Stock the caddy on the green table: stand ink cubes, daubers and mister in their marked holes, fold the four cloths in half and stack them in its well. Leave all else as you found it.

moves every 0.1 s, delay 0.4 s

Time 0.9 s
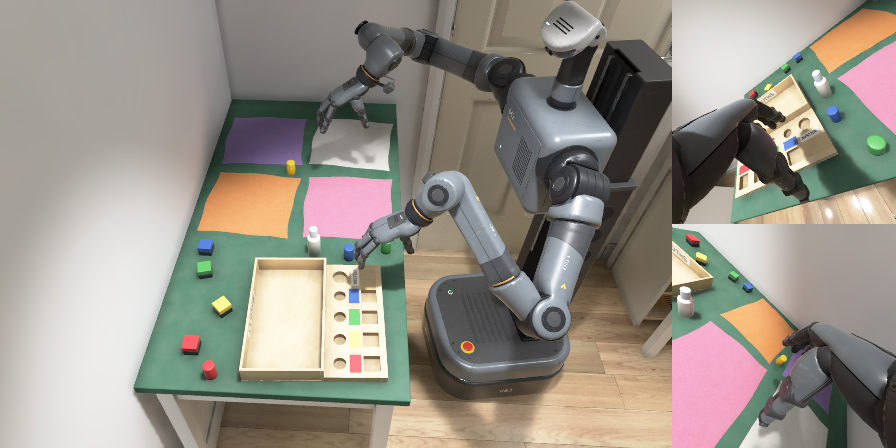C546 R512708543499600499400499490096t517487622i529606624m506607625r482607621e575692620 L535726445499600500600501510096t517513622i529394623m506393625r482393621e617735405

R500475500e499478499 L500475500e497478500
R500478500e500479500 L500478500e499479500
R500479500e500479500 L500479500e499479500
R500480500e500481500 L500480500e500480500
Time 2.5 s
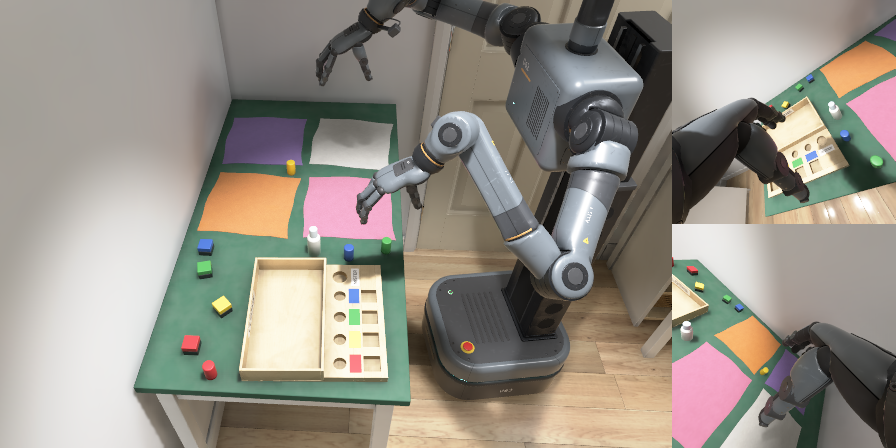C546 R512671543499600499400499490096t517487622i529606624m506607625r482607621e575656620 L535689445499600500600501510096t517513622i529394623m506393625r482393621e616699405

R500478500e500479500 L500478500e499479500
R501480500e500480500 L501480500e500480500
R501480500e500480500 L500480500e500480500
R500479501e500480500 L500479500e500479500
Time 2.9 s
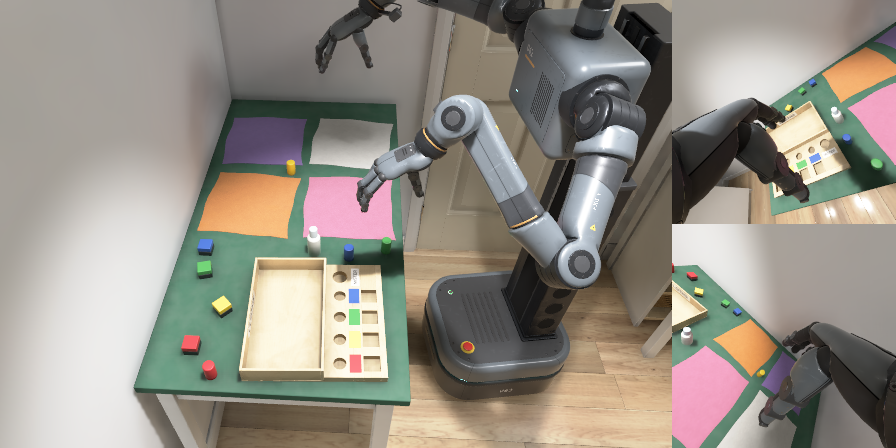C546 R512662543499600499400499490096t517487622i529606624m506607625r482607621e575647620 L535680445499600500600501510096t517513622i529394623m506393625r482393621e616690405

R500479501e500479500 L500479500e500479500
R500481500e500480500 L500481500e501480500
R500480500e500479500 L500480500e501480500
R500479500e500479500 L501479500e500479500
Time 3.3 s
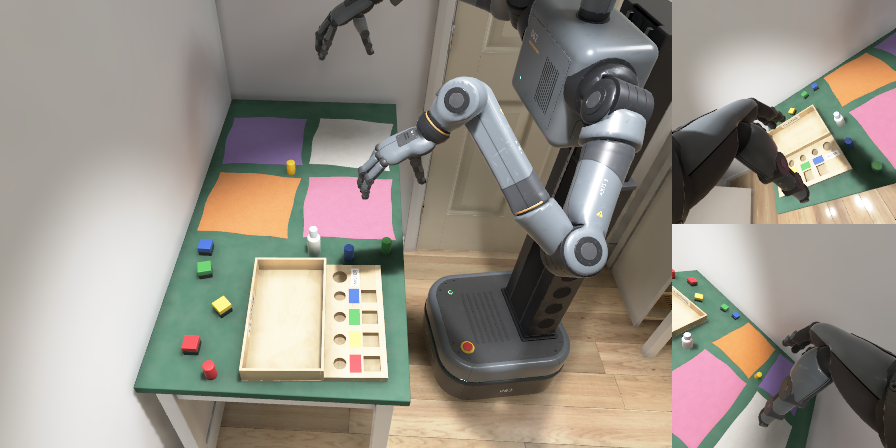C546 R512653543499600499400499490096t517487622i529606624m506607625r482607621e575638620 L535671445499600500600501510096t517513622i529394623m506393625r482393621e616681405

R500479500e500479500 L501479500e500480500
R500480500e500480500 L500480500e500480500
R500480500e500480500 L500480500e500480500
R500481500e500481500 L500481500e501480500
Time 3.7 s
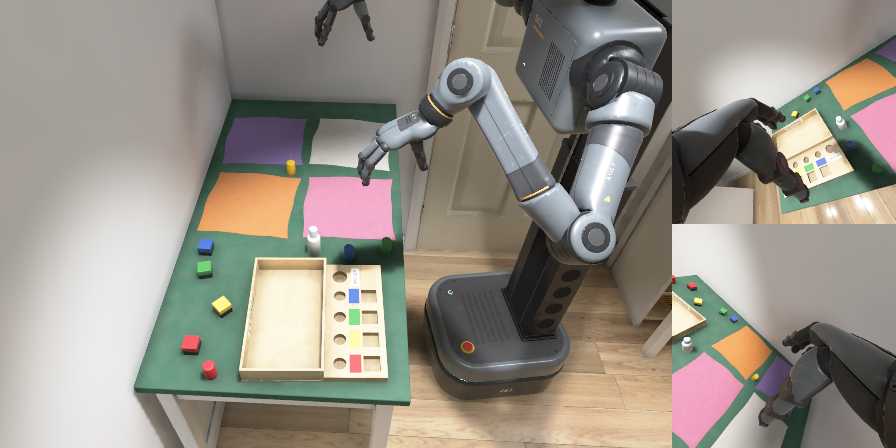C546 R512644543499600499400499490096t517487622i529606624m506607625r482607621e575629620 L535662445499600500600501510096t517513622i529394623m506393625r482393621e616672405

R501484500e501482501 L500484500e503481500
R501488500e501485501 L500489501e503485500
R500493500e501491501 L500493501e502491500
R500497500 L500496500
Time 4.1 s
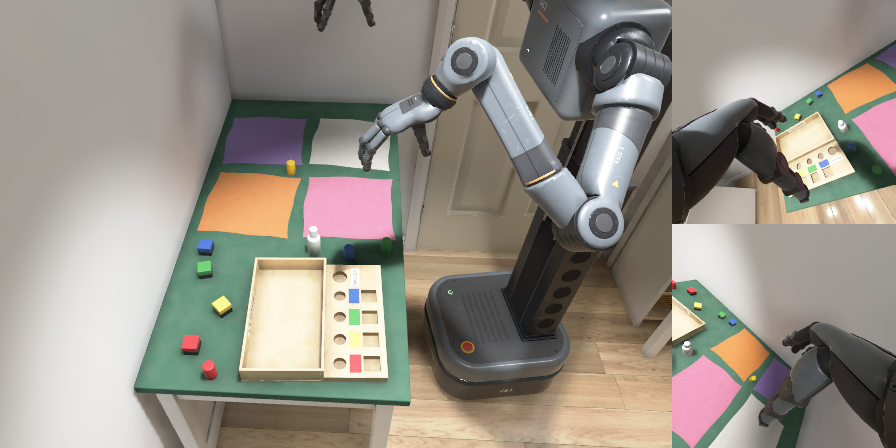C546 R512635543499600499400499490096t517487622i529606624m506607625r482607621e575620620 L535653445499600500600501510096t517513622i529394623m506393625r482393621e616663405

hold
hold
hold
hold
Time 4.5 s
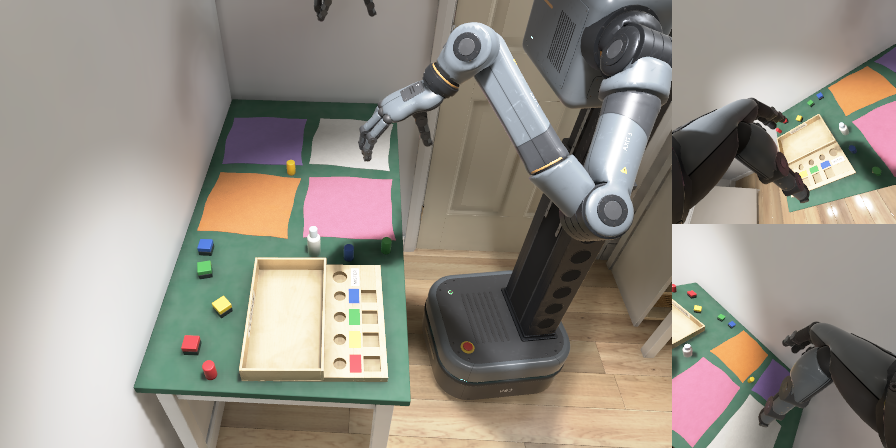C546 R512630543499600499400499490096t517487622i529606624m506607625r482607621e575614620 L535648445499600500600501510096t517513622i529394623m506393625r482393621e617656405

hold
B504500500
B513500500
B523500500
B533500500
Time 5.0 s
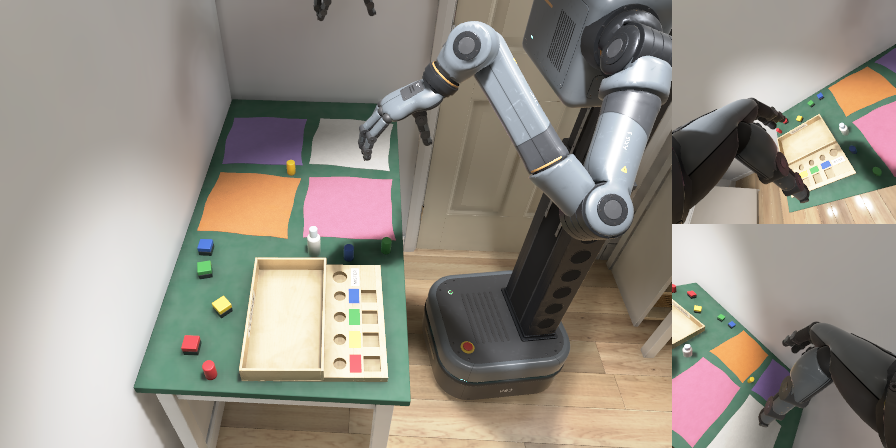C546 R512630543499600499400499490096t517487622i529606624m506607625r482607621e575614620 L535648445499600500600501510096t517513622i529394623m506393625r482393621e617656405

B542500499
B550500499
B556500499
B560500499
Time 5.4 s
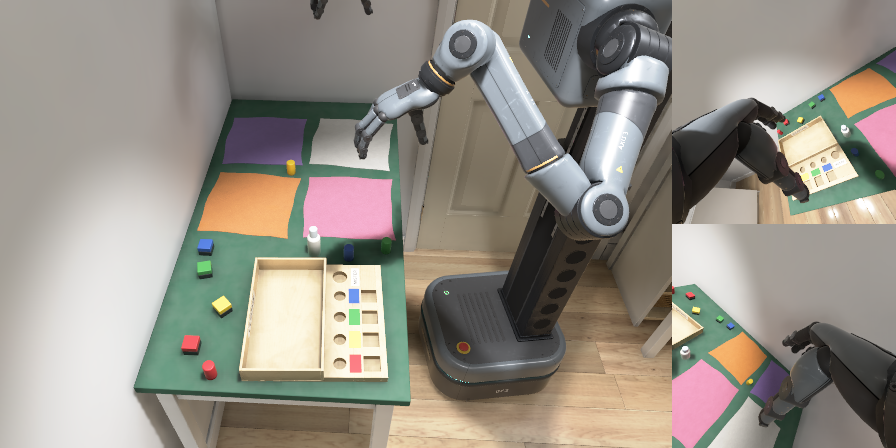C546 R509629542499600499400499490096t517487622i529606624m506607625r482607621e570614620 L531647445499600500599501510096t517513622i529394623m506393625r482393621e612656404

B562500499
L500500500 B563500500
B560500500
B557500500
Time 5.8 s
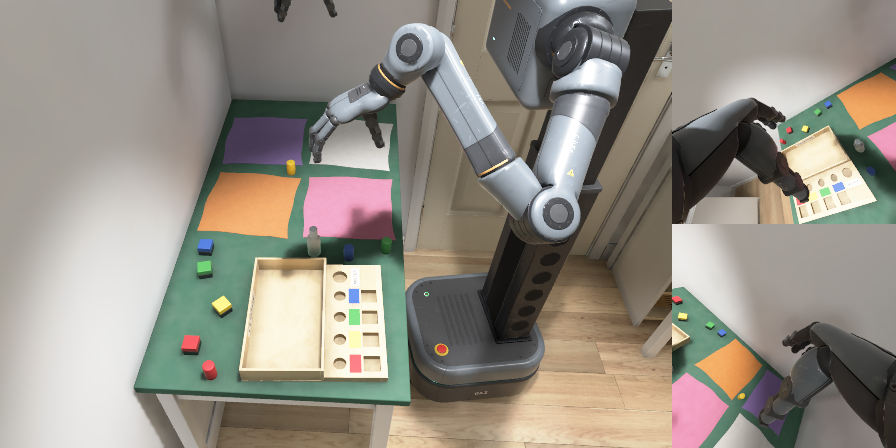C546 R486630541499600499400499491096t517487622i529606624m506607625r482607621e549614618 L509648443499600500600501510096t517513622i529394623m506393625r482393621e591656402

B553500499
B546500499
B538500499
B528500500
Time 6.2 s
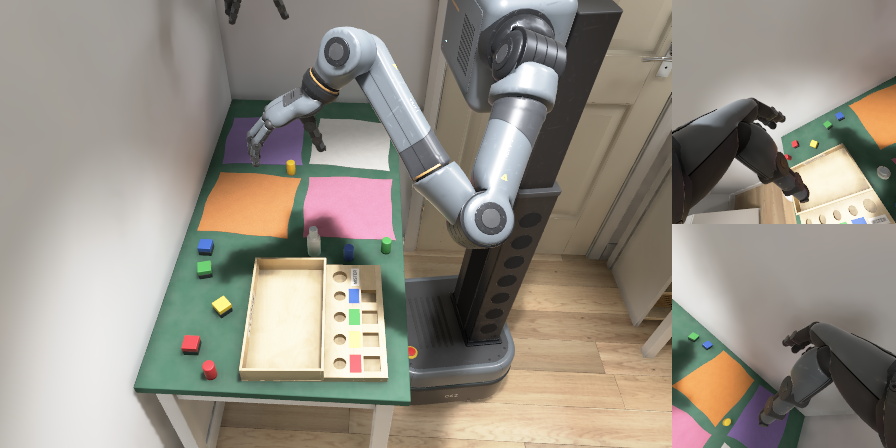C546 R462630538500600499400499491096t517487622i529606624m506607625r482607621e523614615 L484648441499600500600501510096t517513622i529394623m506393625r482393621e564656400

B518500500
B508500500
hold
hold
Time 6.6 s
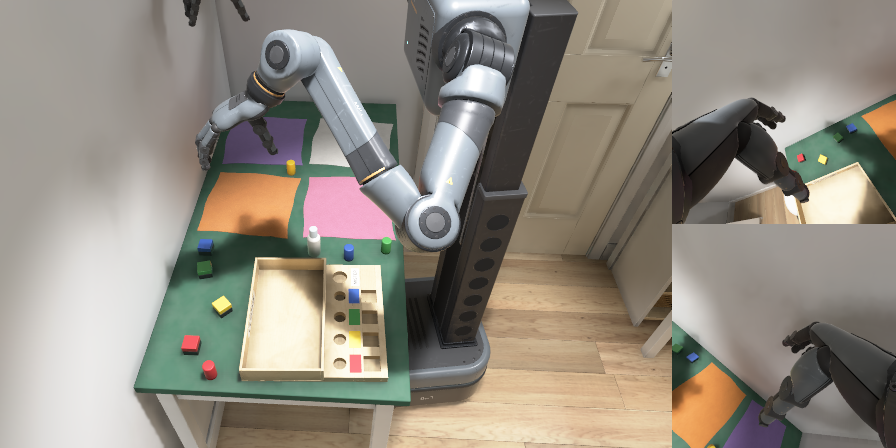C546 R438630536500600499400500491096t517487622i529606623m506607625r482607621e502614614 L460648439500600500600500509096t517513622i529394623m506393625r482393621e543656398

hold
hold
hold
hold
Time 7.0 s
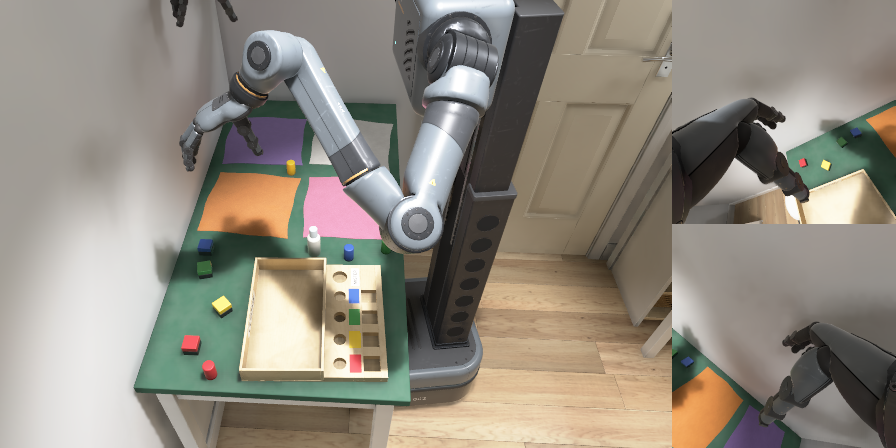C546 R434630536500600499400500491096t517487622i529606623m506607625r482607621e497614613 L456648438500600500600500509096t517513622i529394623m506393625r482393621e538656397

hold
hold
hold
Lr500501500
